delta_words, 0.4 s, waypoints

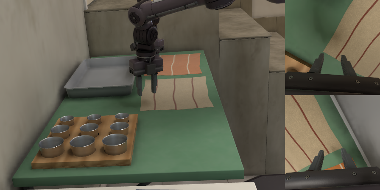R -4 488 1604, -5 100 -3, -86 -3 50, 45. L -23 488 1308, -5 100 4, 92 3 40, 44. Base. Camera 556, -3 36 93, 100 8 0

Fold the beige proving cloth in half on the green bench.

R left 2 down 13 away 3 tipaway 2 ccw 23 tipright 2 close 3 L left 3 down 13 near 3 tipnear 2 cw 23 tipright 2 close 3 B500500500
